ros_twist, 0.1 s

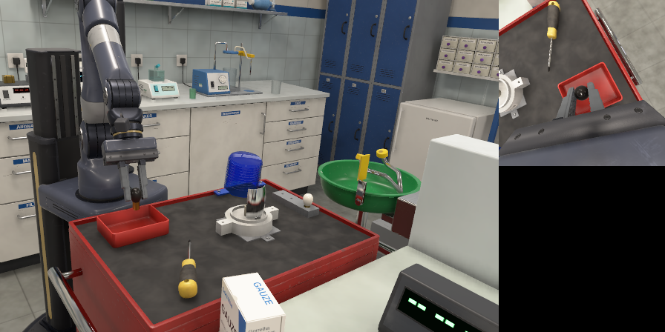R 403 -165 981, 44 -21 -87, -45 -89 -1, 24. Camera 1087 -727 1358, -54 78 -33, 81 59 7

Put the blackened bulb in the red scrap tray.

twist: {linear: {x: -0.006, y: -0.008, z: -0.002}, angular: {x: 0.00, y: 0.00, z: 0.00}}
gripper: {position: 0.018}
